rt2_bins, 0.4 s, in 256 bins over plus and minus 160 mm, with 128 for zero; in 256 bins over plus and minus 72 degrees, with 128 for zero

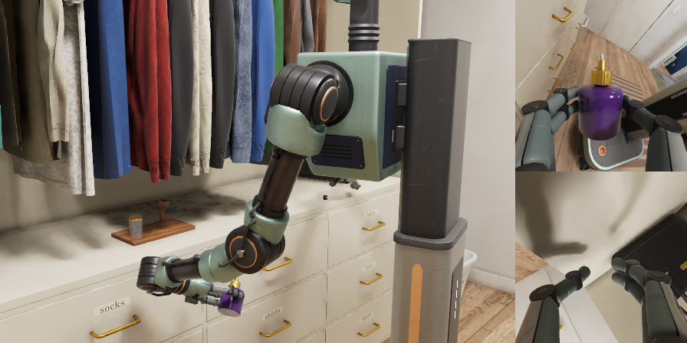R 402 -816 856, 27 -81 -52, 83 -8 55, 30, tips 0 -25 145, 12 23 146, -12 23 146. L 384 29 708, -40 -79 -46, -88 19 43, 53, tips 0 34 145, 12 -36 147, -12 -35 146. Base. Camera -339 1067 1298, 51 -83 -20, -85 -52 0

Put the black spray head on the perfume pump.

0 147 166 130 170 148 144 194 128 128 128 128 128 128 128 128 128 128 128 128 128 128 128 178 128 128 128 128 128 128 128 128 128 128 128 128
